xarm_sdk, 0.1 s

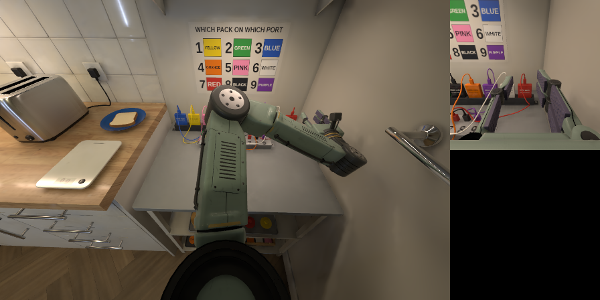R 765 -340 201, 100 -2 -4, -2 -100 0, 45. Base. Head 1 45. Camera 238 1 528, 71 1 -70, 1 -100 0
arm.set_servo_cartesian([765.5, -339.6, 200.6, -179.8, -87.7, -1.5])
arm.set_gripper_position(319)
base.move(0.0, 0.0, 0.0)
head.move(0.6, 44.5)

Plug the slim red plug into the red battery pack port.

finish()
